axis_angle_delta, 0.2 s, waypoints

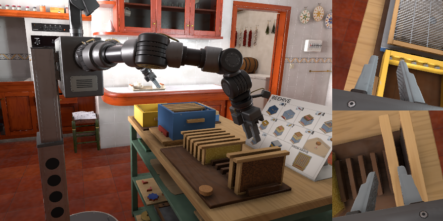R 513 -751 190, 42 -5 -91, -12 -99 0, 31. L 629 267 236, 61 -8 -79, -13 -99 0, 30. Base. Camera -128 -1323 470, 45 86 -23, 89 -46 1

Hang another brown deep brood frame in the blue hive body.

right position: -0.1 -1.0 -1.9; rotation: 0.54 -0.12 -0.84 0.2
left position: 0.0 0.1 -0.1; rotation: 0.36 -0.08 -0.93 0.7
base: 0.0 0.0 -0.1
